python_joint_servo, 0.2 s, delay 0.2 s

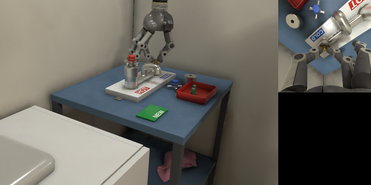R joints 16 46 11 86 -25 57 -75, 676 -95 90, 0 0 -100, 53 85 0, 10, tips 0 -18 175, 30 95 176, 0 16 178, -30 96 175. Torso joints 789. Base. Camera 51 741 369, 59 -71 -38, -75 -66 4
arm.servo_j([0.282, 0.800, 0.187, 1.506, -0.439, 0.996, -1.316])
arm.gripper.move(0.010)
arm.move_thumb(0.000, -0.018, 0.175)
arm.move_index(0.030, 0.095, 0.176)
arm.move_middle(0.000, 0.016, 0.178)
arm.move_ring(-0.030, 0.096, 0.175)
torso.move(0.789)
base.move(0.000, 0.000, 0.000)

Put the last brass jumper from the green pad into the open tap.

arm.servo_j([0.273, 0.777, 0.189, 1.464, -0.453, 1.074, -1.342])
arm.gripper.move(0.033)
arm.move_thumb(0.000, -0.031, 0.176)
arm.move_index(0.030, 0.112, 0.167)
arm.move_middle(0.000, 0.029, 0.178)
arm.move_ring(-0.030, 0.110, 0.167)
